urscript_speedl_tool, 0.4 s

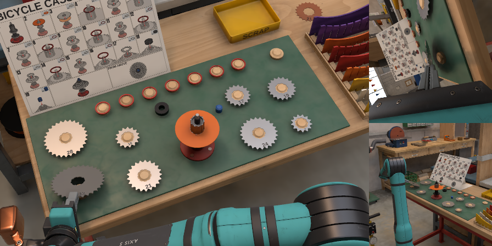R -288 1078 487, -2 43 90, 1 90 -43, 1. Camera 1143, -2 84 54, 100 2 0

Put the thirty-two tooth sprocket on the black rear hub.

speedl(in_tool([0.018, -0.114, -0.041, 0.62, 0.00, 0.00]), a=5)
rq_move(255)
